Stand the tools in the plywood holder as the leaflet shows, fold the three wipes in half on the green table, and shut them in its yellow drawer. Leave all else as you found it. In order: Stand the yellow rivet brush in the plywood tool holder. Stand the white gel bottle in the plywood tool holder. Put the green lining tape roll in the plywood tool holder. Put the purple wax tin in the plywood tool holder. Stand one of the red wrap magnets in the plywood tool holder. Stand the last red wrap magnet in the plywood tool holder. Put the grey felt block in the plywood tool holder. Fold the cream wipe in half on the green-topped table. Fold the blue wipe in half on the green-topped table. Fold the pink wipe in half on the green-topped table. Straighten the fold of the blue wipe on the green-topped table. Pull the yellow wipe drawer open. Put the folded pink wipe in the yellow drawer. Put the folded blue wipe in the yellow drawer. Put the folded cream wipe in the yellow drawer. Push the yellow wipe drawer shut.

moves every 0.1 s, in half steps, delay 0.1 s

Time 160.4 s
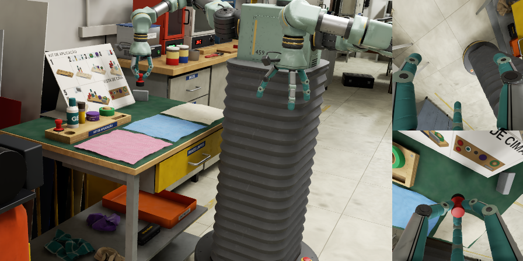C518 R443601756500600500548500587020t500483646i515509647m483509647e492514795 L571576585500600500413500550142t500582647i571459647m429459647e639528571

R480480385500460500500
R480482385500460500500
R481482386498460501500
R481482386498460501500
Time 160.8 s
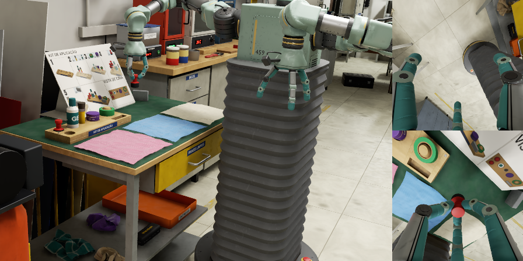C518 R440599739500600501530499595020t500483646i515509647m483509647e482515789 L571577585500600500413500550142t500582647i571459647m429459647e639528571

R482480385498460501500e420528438
R482480385500460500500e419536431
R482480385500460500500e420542426
R481482386500460500500e422548420
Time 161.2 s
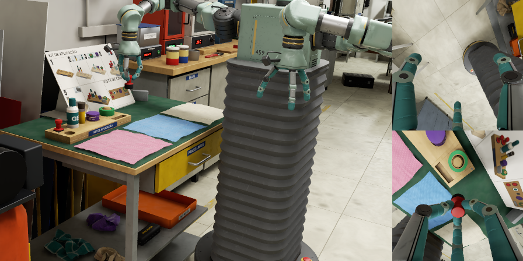C518 R437596719500600500507500600020t500483646i515509647m483509647e469519779 L571576585500600500413500550142t500582647i571459647m429459647e639528571

R481482386499460498500e425554414
R481482386497460499500t500512494i482492490m518492491e429562409
R476482387498458501500
R470482388498458501500
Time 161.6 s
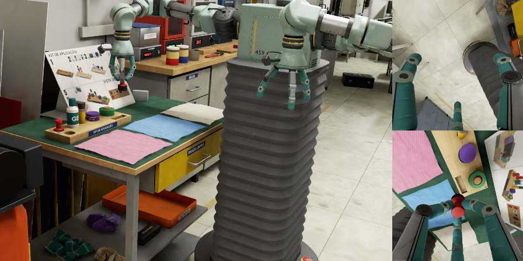C518 R433594700501600500483500599020t500484646i515509647m483510647e457527766 L571576585500600500413500550142t500582647i571459647m429459647e639528571

R459484392500460500500
R450486397500462500500
R440488403500466500500
R433488407498470501500
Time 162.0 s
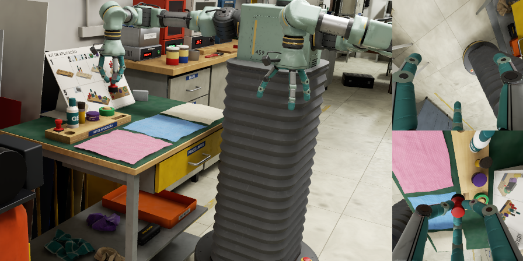C518 R425592680501600500458500591020t500484646i515509647m483510647e446542744 L571577585500600500413500550142t500582647i571459647m429459647e639528571

R430488411499480503500
R427488413
R427490413501496502500
R425492414e491482372
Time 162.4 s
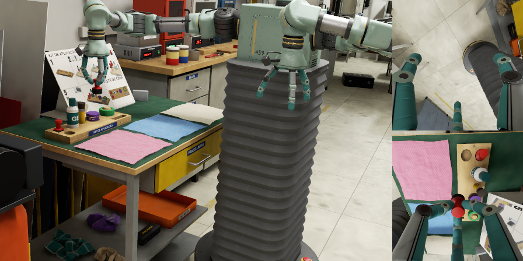C518 R414590666501600500449501586020t500484646i515509647m483510647e443545729 L571576585500600500413500550142t500582647i571459647m429459647e639528571

R426504416e498480369
R429518421e506478370
R444550442
R464578465
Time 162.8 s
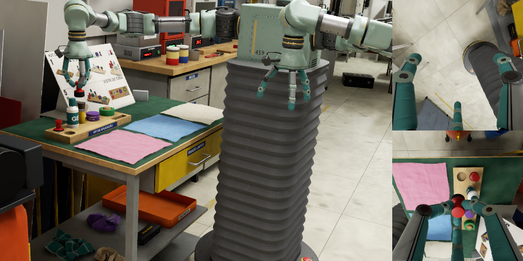C518 R401591652502600501448500586020t500484646i515509647m483510647e442542708 L571577585500600500413500550142t500582647i571459647m429459647e639528571

R481596488
R493600500
R499588503
R502576503
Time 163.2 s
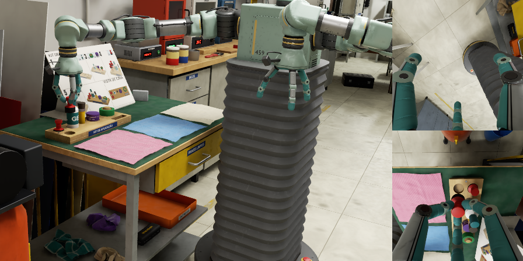C518 R396606647501600501448500586020t500484646i515509647m483510647e443548699 L571576585500600500413500550142t500582647i571459647m429459647e639528571

R504556502
R503540501
R504522500
hold
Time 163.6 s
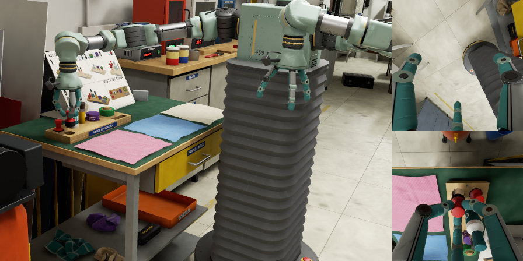C518 R396617648501600501448500586020t500484646i515509647m483510647e445553698 L571576585500600500413500550142t500582647i571459647m429459647e639528571

R504500502
hold
hold
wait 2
Ri482491489m518493491
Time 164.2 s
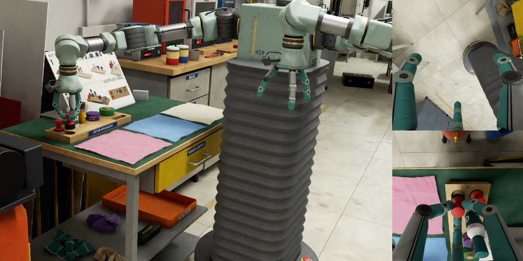C518 R396619648501600500448500586020t500484646i515509647m483510647e445554698 L571576585500600500413500550142t500582647i571459647m429459647e639528571

R505494501
hold
hold
hold
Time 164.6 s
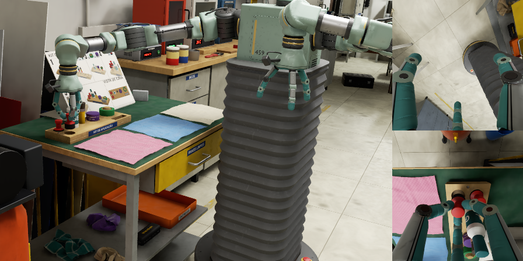C518 R396619648501600500448500586019t500484646i515509646m483510647e445554698 L571576585500600500413500550142t500582647i571459647m429459647e639528571

hold
R504498500
R503502498
R502506496
R502508496
R503508498
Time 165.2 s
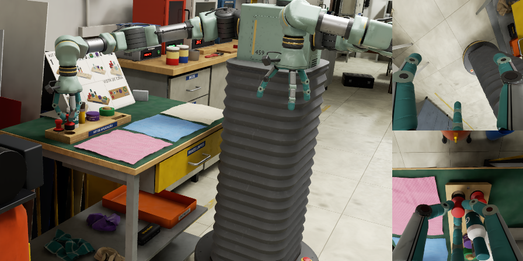C518 R396620647501600500448500586019t500484646i515509646m483510647e445555697 L571576585500600500413500550142t500582647i571459647m429459647e639528571

R503508501
R504508502
R504508502
R505508501
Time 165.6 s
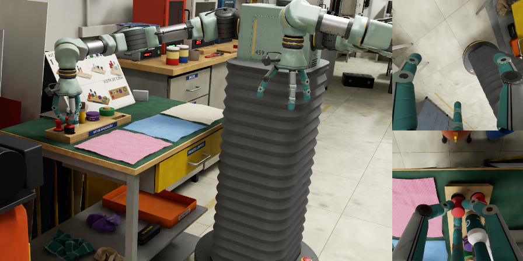C518 R395622647501600500448500586019t500484646i515509646m483510647e445556696 L571576585500600500413500550142t500582647i571459647m429459647e639528571

R505506501
R505506501
R504508502
R504508502
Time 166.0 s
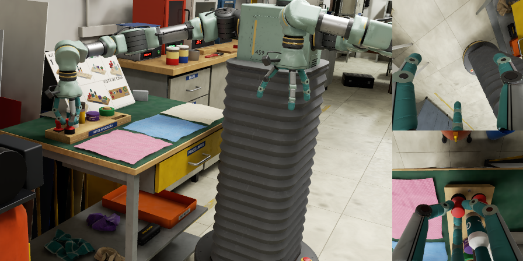C518 R396624647501600500448500586019t500484646i515509646m483510647e446556696 L571576585500600500413500550142t500582647i571459647m429459647e639528571

R503508501
R503506501
R504506500
R505508501
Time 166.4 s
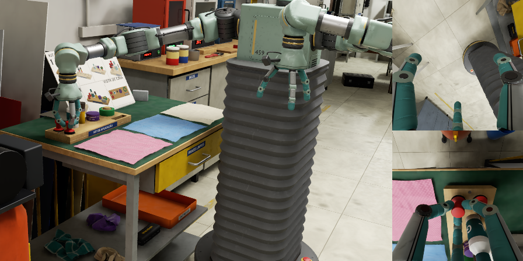C518 R395626647501600500448500586019t500484646i515509646m483510647e446557695 L571576585500600500413500550142t500582647i571459647m429459647e639528571

R505508501
hold
R504500502
R504496502
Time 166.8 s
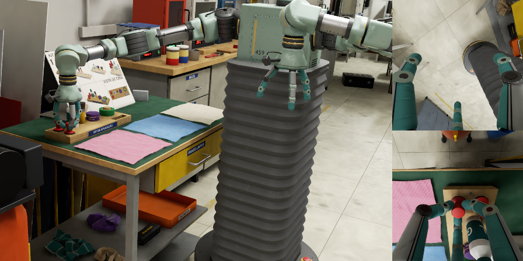C518 R396627647501600500448500586019t500484646i515509646m483510647e447558695 L571576585500600500413500550142t500582647i571459647m429459647e639528571

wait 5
Rt499509496i485493493m516493493
Rt500504498i493497497m507497497
Rt500499500i501500500m499500500
Rt500498500i501501500m499501500
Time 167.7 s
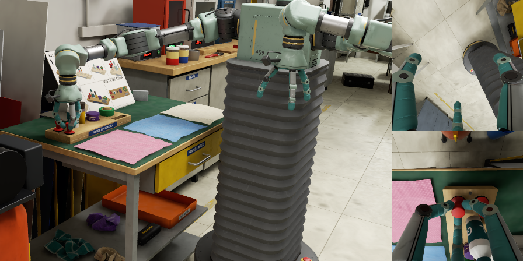C518 R395627647501600500448500586021t500483646i516510647m482511647e447558695 L571576585500600500413500550142t500582647i571459647m429459647e639528571

Rt500497500i502501500m498501500
Rt500496500i503502500m497502500
Rt500493500i506504499m494503499
Rt500493501i505503500m496502500
Ri504502500m498501500
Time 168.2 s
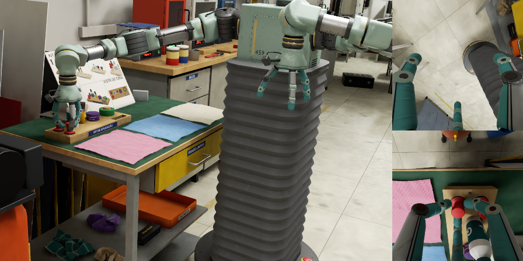C518 R395627647501600500448500586032t500477646i520512646m478513647e447558695 L571576585500600500413500550142t500582647i571459647m429459647e639528571

hold
Rt500499500
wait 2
R505484501
R505470501
R504450502
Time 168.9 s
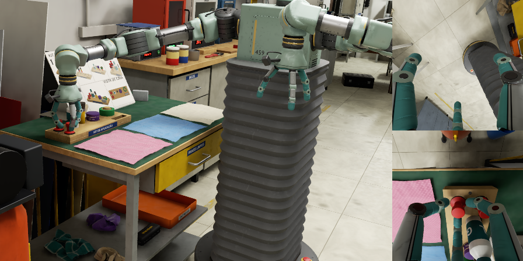C518 R396627647501600500448500586037t500473647i523513646m477514647e446558695 L571576585500600500413500550142t500582647i571459647m429459647e639528571

R504434502
R503416501
R505402501
R507388505
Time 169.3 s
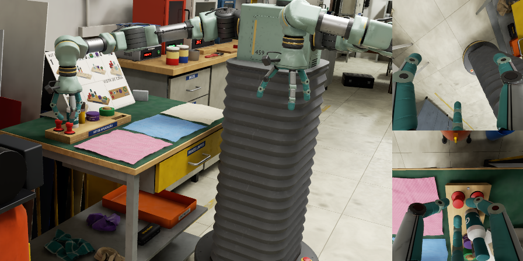C518 R395618647501600500448500586037t500473647i523513646m477514647e445553697 L571576585500600500413500550142t500582647i571459647m429459647e639528571

R515384514
R535406537
R558436564
R575468586
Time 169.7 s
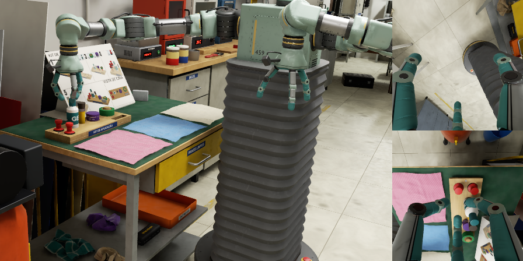C518 R397600649500600500448500586037t500473647i523513646m477514647e442544703 L571577585500600500413500550142t500582647i571459647m429459647e639528571

R583486595
R583496593
R579498586
R571498575
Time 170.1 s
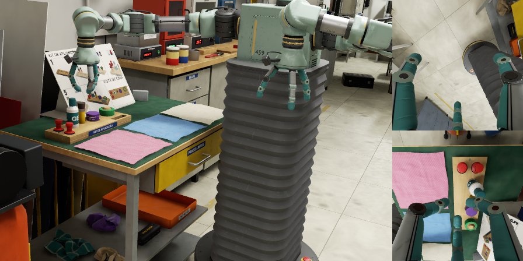C518 R409597663500600500448500586037t500473647i523513646m477514647e442543726 L571576585500600500413500550142t500582647i571459647m429459647e639528571

R559498563
R545498550
R535498537
R522498522
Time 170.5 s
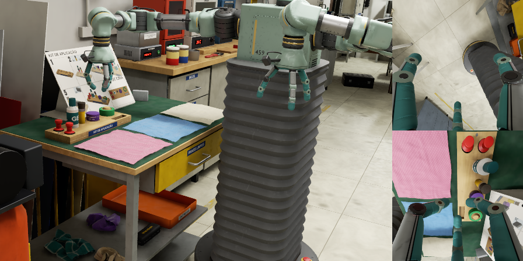C518 R419597674500600500448500586037t500473647i523513646m477514647e445541740 L571576585500600500413500550142t500582647i571459647m429459647e639528571

hold
hold
hold
hold
hold
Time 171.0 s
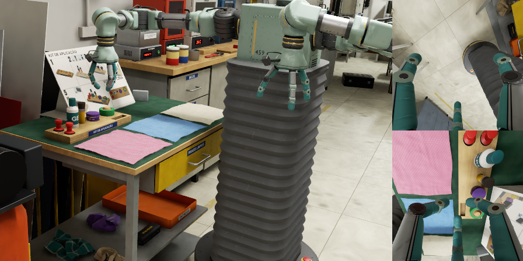C518 R422597677501600500448500586037t500473647i523513646m477514647e446540743 L571577585500600500413500550142t500582647i571459647m429459647e639528571

hold
R501498502
hold
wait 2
R507498512500502500500t500496500i504502500m497502500
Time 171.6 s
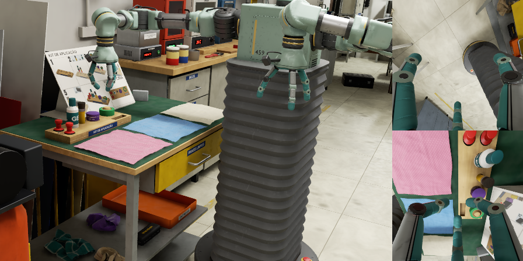C518 R422597677501600500448500586037t500473647i523513646m477514647e446541743 L571576585500600500413500550142t500582647i571459647m429459647e639528571

R511498524500504500500t500488500i511506500m490506500
R516498544500508500500
R520500558500512500500t500492500
R524504578498514501500
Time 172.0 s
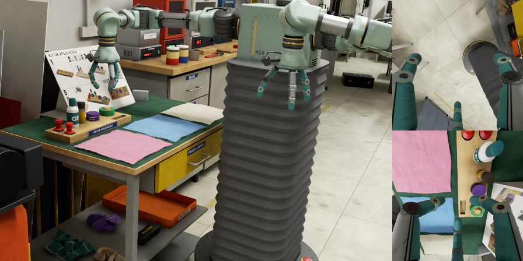C518 R423597681501600500451500587058t500463647i532518647m469518647e447540746 L571577585500600500413500550142t500582647i571459647m429459647e639528571

R530504591500516500500
R533506606500520500500m499500500
R537506612500522500500
R538506619500522500500
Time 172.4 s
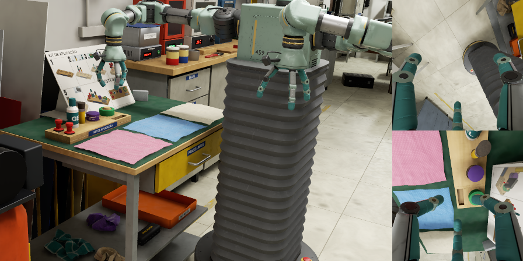C518 R427599696500600500460500591061t500461647i534519647m467519647e452534760 L571576585500600500413500550142t500582647i571459647m429459647e639528571

R539506620500522500500
R538506619500522500500
R538508619500522500500
R538508619500522500500
